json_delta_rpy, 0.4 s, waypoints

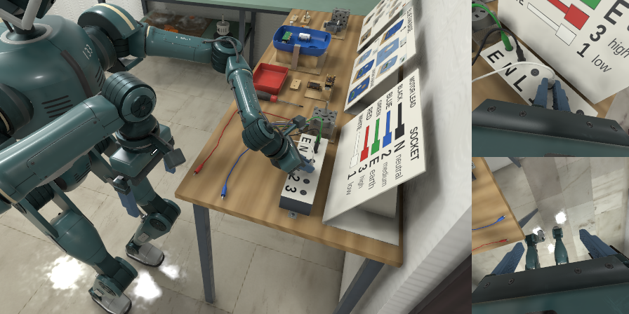R 412 -128 242, 0 0 -100, 0 -100 0, 110. L 647 225 78, 58 46 -68, 62 -78 0, 12. Base. Camera 725 -427 730, -29 64 -71, 90 43 1

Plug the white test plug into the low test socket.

{"right": {"position": {"x": -0.2, "y": 0.2, "z": -0.2}}, "left": {"position": {"x": -1.6, "y": -0.3, "z": 1.5}, "grip": 0.25}, "base": {"forward": -0.1, "left": 0.0, "turn_left": 0.0}}
